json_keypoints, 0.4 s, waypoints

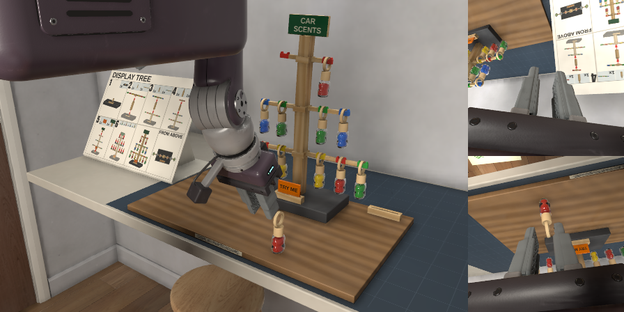R 325 -82 127, 50 1 -87, -1 100 0, 23. L 459 377 329, 44 -24 -87, 48 88 0, 21. Base. Camera -196 -438 432, 74 59 -32, 62 -78 -1
{"right": {"points": [264.9, -83.3, 230.4, 325.3, -103.9, 126.5, 324.8, -60.6, 126.6]}, "left": {"points": [406.5, 406.4, 432.6, 469.0, 395.6, 328.7, 449.2, 359.1, 328.8]}, "base": [0.0, 0.0, 0.000]}

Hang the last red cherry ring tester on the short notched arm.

{"right": {"points": [291.2, -83.6, 187.0, 350.7, -104.2, 82.6, 349.8, -60.9, 82.5]}, "left": {"points": [406.8, 406.2, 432.6, 469.3, 395.4, 328.6, 449.5, 359.0, 328.8]}, "base": [-0.1, 0.1, 0.000]}
